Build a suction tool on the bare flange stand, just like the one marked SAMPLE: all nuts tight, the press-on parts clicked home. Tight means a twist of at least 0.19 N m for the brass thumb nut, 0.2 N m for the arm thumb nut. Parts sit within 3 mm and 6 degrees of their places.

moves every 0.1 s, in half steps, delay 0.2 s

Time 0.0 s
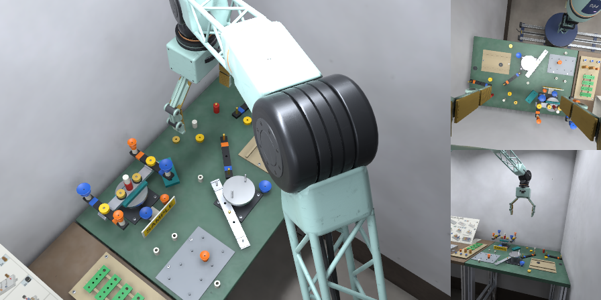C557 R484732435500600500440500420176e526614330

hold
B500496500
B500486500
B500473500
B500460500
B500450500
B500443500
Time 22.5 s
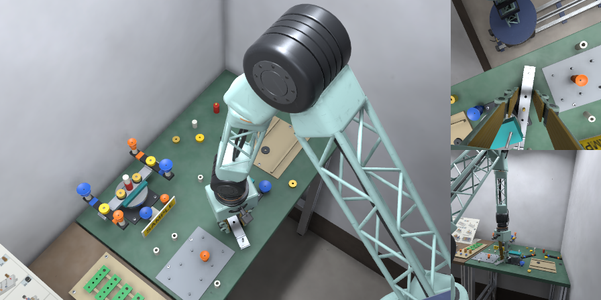C557 R504820394504600509408507461044e526622368

hold
hold
hold
hold
hold
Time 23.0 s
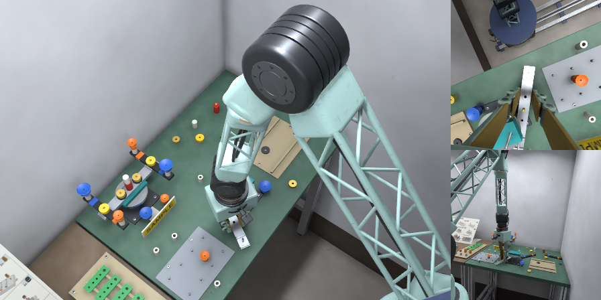C557 R504820394504600509408507461029e525622368

hold
hold
R493496497
R484492494
R480492492
R480492492
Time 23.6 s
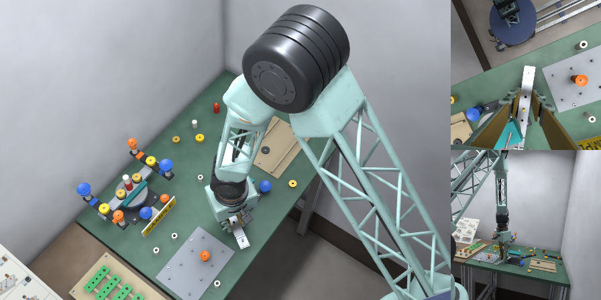C557 R503820393504600508408507461029e525621367

R481488493
R486482493
R491478494499500503500
R496476498
R499476498
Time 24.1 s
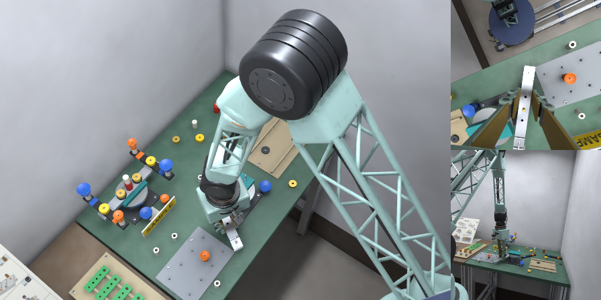C557 R499817391505600508408508461029e524620363

R499476498
R499476498
R499472498501502502500
R498460497501512502500
R499442496499526503500
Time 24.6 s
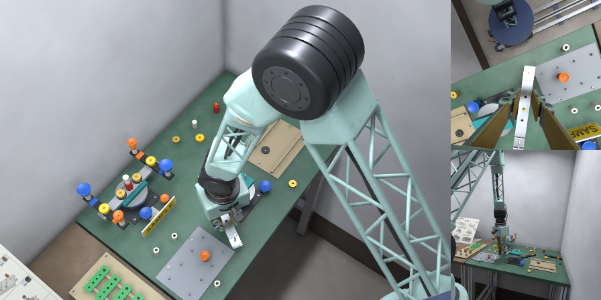C557 R498810391503600508408506461029e530615359

R499428496496548505500
R502422499494570506500
R502428518496580508500
R508444540494580506500
R513472566493578504500
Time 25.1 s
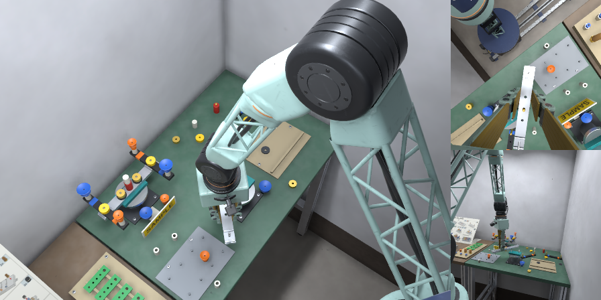C557 R498794390502600505400502501029e544605352

R515492577495574503500
R512514569498552501500
R511526553501526502500
R506522530506508501500
R503510508504502499500
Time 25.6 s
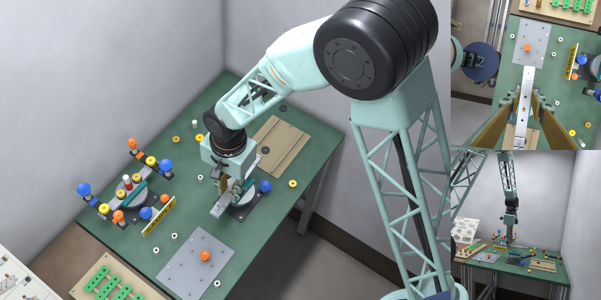C557 R501789405500600498417501556029e548606361

hold
hold
hold
hold
R500502500502500499500
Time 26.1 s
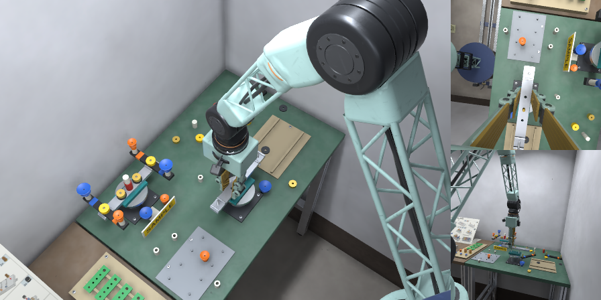C557 R501792409500600500420500560029e547608364

hold
R500506500503500498500
R502508499
R500510500
R500508500
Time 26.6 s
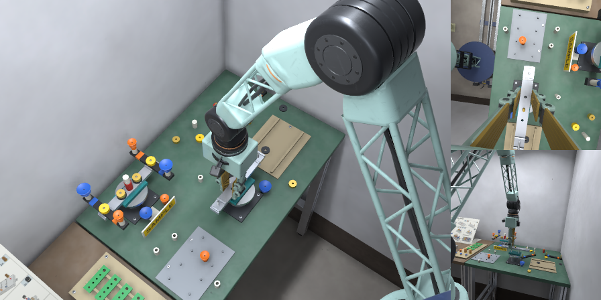C557 R501793409500600501420500560029e546609365

R500508500
R500510500
R501510502500500500500
R500508500
R500508500
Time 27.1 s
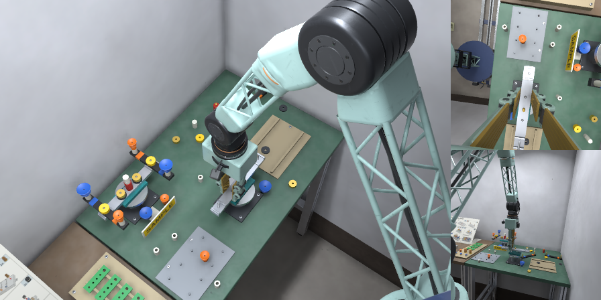C557 R501797409501600501420500560029e544610366

R500508500
R500510500
R500508500
R500508500
R500508500
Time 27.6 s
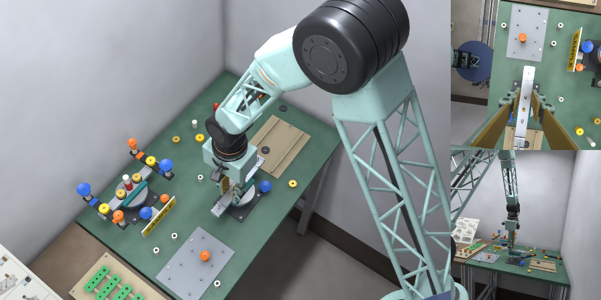C557 R502799409501600500420500560029e543612368

R500506500
R500504500
hold
hold
R500498500
hold
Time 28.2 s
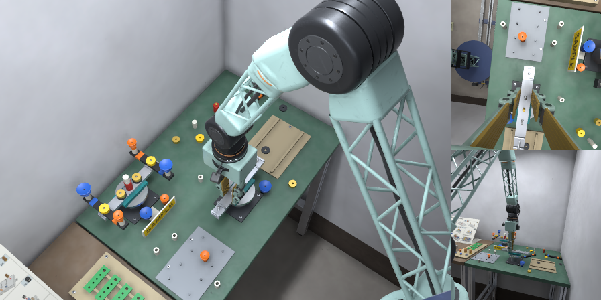C557 R501801409501600500420500560029e542613369

hold
hold
R500500500500500500510
R500500500500500500507
hold
hold
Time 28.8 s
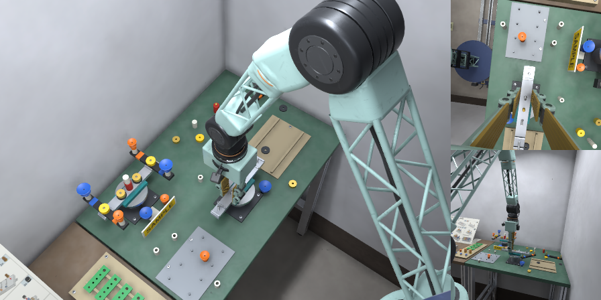C557 R501801409500600500420500560040e542613369

R501492502
R502474503
R508452512500496500507
R518428534500488500500
R531426557499474498500
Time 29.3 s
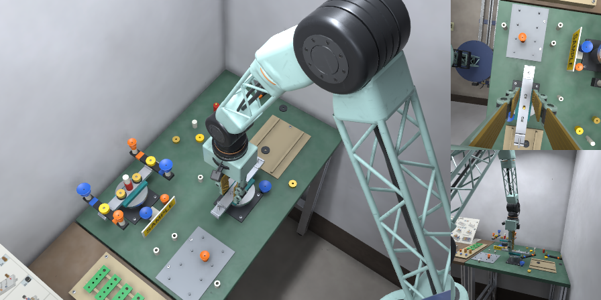C557 R502795410500600501419500559037e545610366

R543444575499456498500
R546472587499444498500
R549490592499438498500
R551498591500436500500
R551500591502436499500
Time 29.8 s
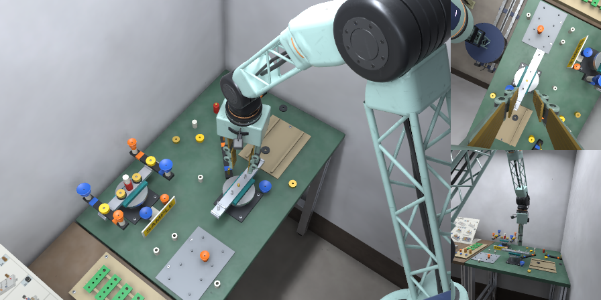C557 R512783429500600499402500522044e558607370

R551504591503436498500
R548514590503436498500
R549530588503436498500
R544556581504436499500
R534584566504444499500
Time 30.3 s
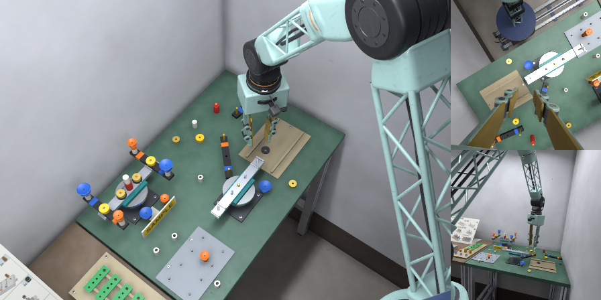C557 R525785452499600498407499464044e564613385

R523606542504464499500
R512612521504484499500
R507596507
R503566501504498499500
R501536497504500499500
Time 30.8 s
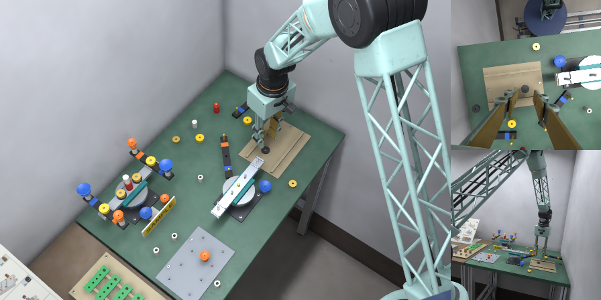C557 R531808463499600498421498438044e561625402

R499514498
R499504498
hold
hold
hold
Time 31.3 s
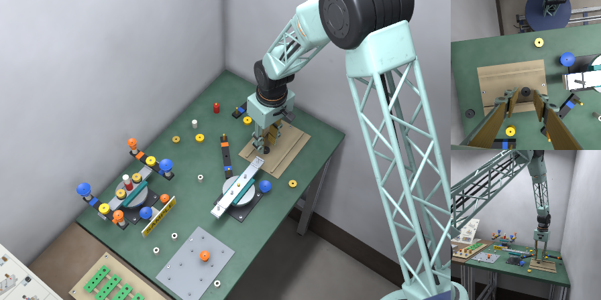C557 R531815462500600500421500438044e559630406

R500512500
R500524500
R500528500
R500522500
R500514500
hold
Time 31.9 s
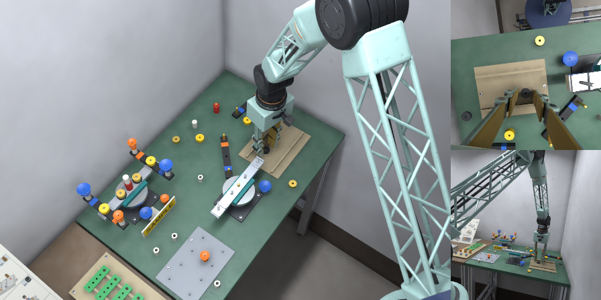C557 R531819462500600500421500438044e557633409

R500504500
hold
R500504500500500500490
R500504500500500500490
R500504500500500500490
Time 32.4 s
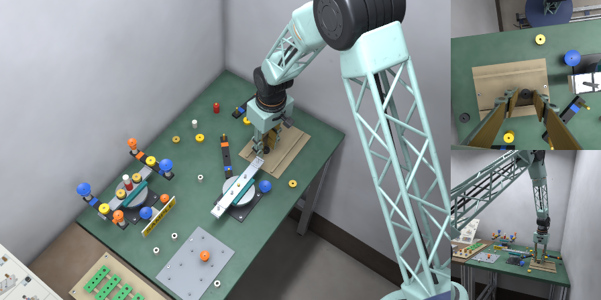C557 R531820462500600500421500438043e557634409

R500504500500500500490
hold
hold
hold
hold
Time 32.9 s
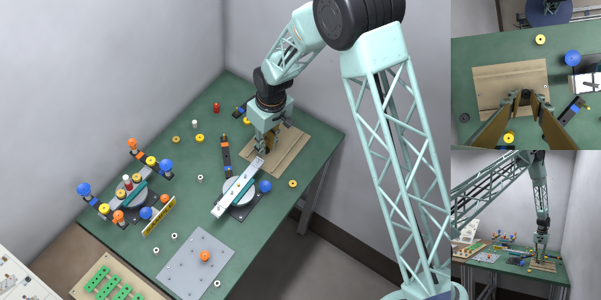C557 R531820462500600500421500438027e557634409

R500484500
R500460500
R500428500
R499406498500502500500
R493390486497516499500
R486388468497530499500
R473406441499542498500
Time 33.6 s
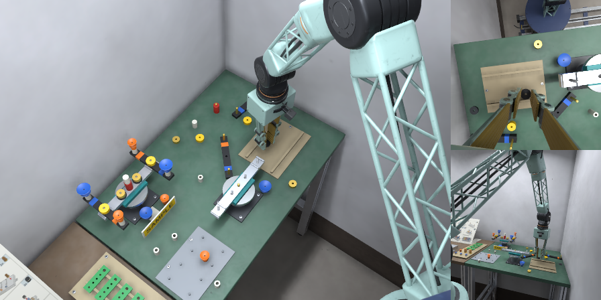C557 R531804462499600501420500440027e562622398

R462430417497548499500
R451462398497550499500
R447486391496550501500
R448508393496544501500
R454520403496536501500
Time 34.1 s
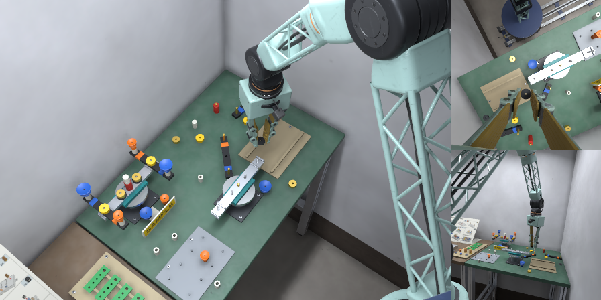C557 R522786443500600502403500476027e561609377

R467532428496522501500
R480538456
R491528479495502503500
R498514494
hold
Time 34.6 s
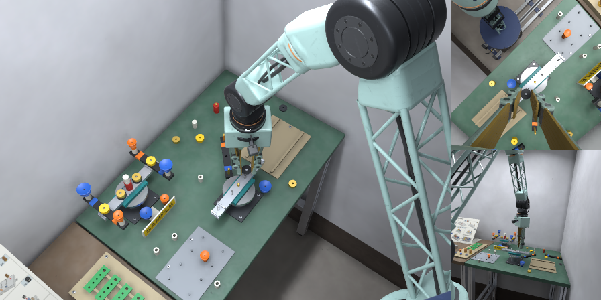C557 R513792424501600501400501498027e553609372

hold
hold
hold
R499502498
R499504498
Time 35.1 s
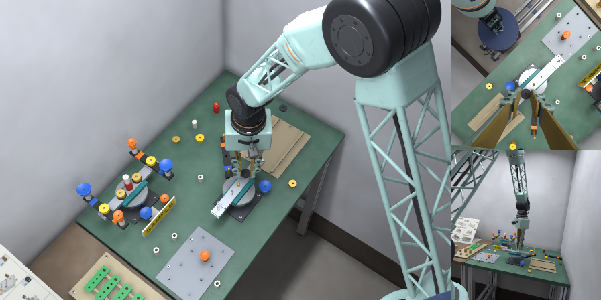C557 R513793424500600500400500498027e553609373

R500506500
R500510500
R500512500
R500512500
R500510500
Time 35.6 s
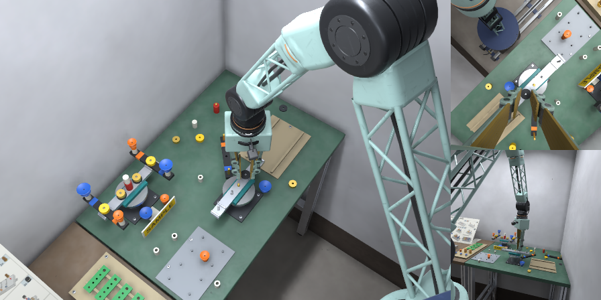C557 R513795423500600500400500498027e552610374

R500510500
R500512500
R500512500
R500510500
R500506500
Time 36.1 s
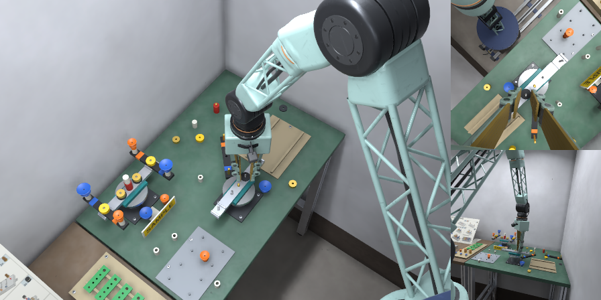C557 R513798423500600500400500498027e551612376

hold
hold
R500502500500500500510
hold
hold
hold
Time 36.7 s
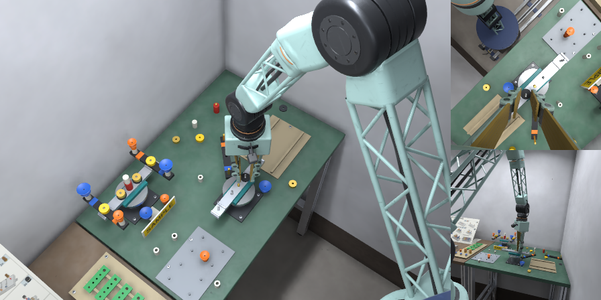C557 R513798423500600500400500498031e551612376

R501492502
R504472507
R512452526502502499507
R523442557502504499500
R536452587502512496500
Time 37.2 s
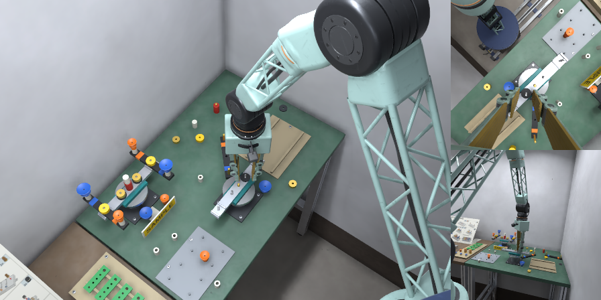C557 R513795425500600501400500499037e554610374

R549470609506520494500
R553488619512526492500
R552498621513528491500
R552502621516530492500
R552502621518530491500
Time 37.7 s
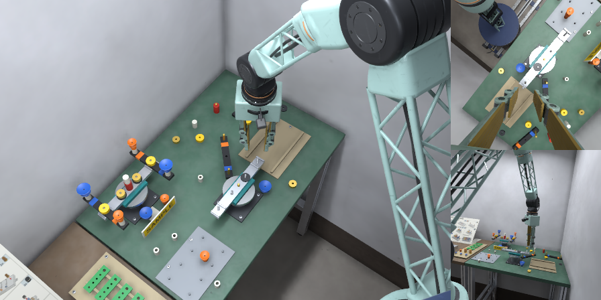C557 R524786450503600505401503514044e561612382

R555502622519530492500
R552502621519528492500
R555504622522528493500
R552508621522530493500
R551524615520528494500
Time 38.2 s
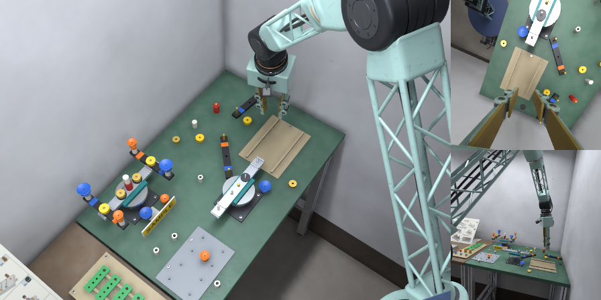C557 R537786481511599513409505540044e565619396

R545554607520524494500
R537584584518518495500
R524606554515510497500
R513606527
R504588509
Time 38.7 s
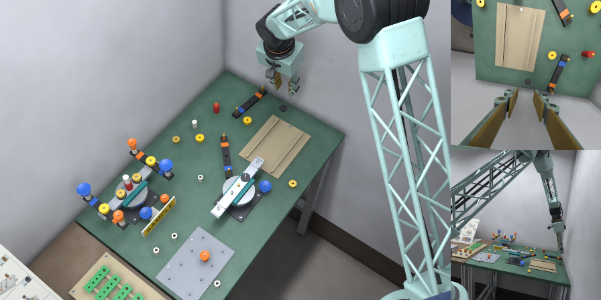C557 R549799507518596521420502559044e564635414

R501560502
R499532498
R499512498
hold
R500500500500500500500
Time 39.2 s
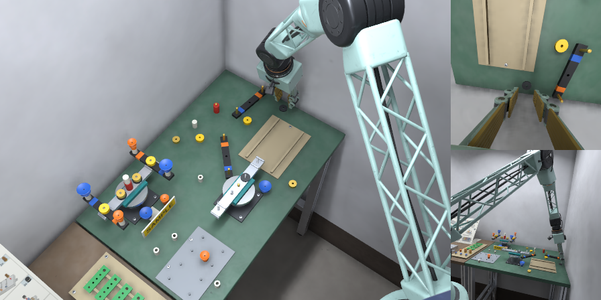C557 R550816509519595524420500560044e562643420

hold
hold
R500512500
R500522500
R501528502
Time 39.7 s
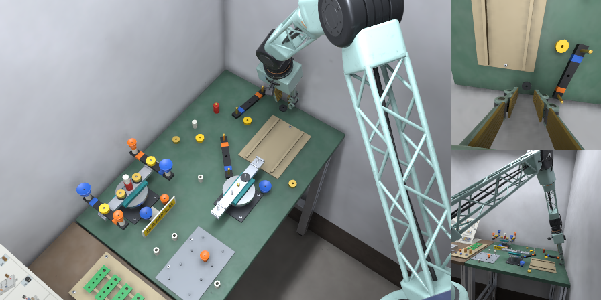C557 R550816509519595525420500560044e561643421

R500524500
R500516500
R500508500
hold
hold
